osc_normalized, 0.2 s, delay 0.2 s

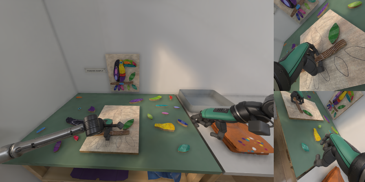R 434 -269 948, 0 0 -100, 77 64 0, 25, tips 16 20 106, 17 75 108, 6 43 74, -10 40 66, -21 39 60. L 503 175 815, -1 1 -100, -100 -6 1, 12, tips 17 -28 107, 17 -65 108, 6 -45 64, -10 -42 57, -22 -42 52. Base. Camera 167 3 1288, 87 4 -48, 4 -100 -1

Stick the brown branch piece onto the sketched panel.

[0.000, 0.000, 0.000, 0.000, 0.000, 0.000, 0.48, 0.000, 0.000, 0.000, 0.000, 0.000, 0.000, 0.000, 0.000, 0.000, 0.000, 0.000, 0.000, 0.000, 0.000, 0.000, 0.000, 0.000, 0.000, 0.000, 0.000, 0.000, 0.65, 0.000, 0.000, 0.000, 0.000, 0.000, 0.000, 0.000, 0.000, 0.000, 0.000, 0.000, 0.000, 0.000, 0.000, 0.000, 0.000, 0.000, 0.000]
